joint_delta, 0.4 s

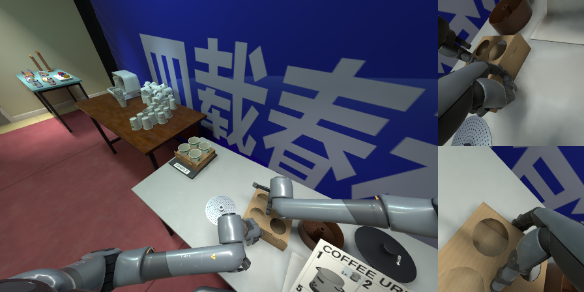R joints 61 61 -100 113 37 -66 112, 504 -197 48, -21 3 -98, 87 -44 -21, 96, tips 17 -12 122, 29 102 125, 6 107 125, -13 40 67. L joints 16 25 -71 116 9 -69 26, 337 -76 43, -5 11 -99, -58 81 12, 0, tips 35 -77 95, 29 -108 121, 6 -40 65, -13 -38 60. Torso joints 660. Base. Camera 133 10 707, 75 9 -66, 12 -99 0

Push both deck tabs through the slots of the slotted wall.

R497497497498499501501500t501495497i499489503r500500501 L477512489502438540515500t499500500i501488496m500500500r500500499 B500500500
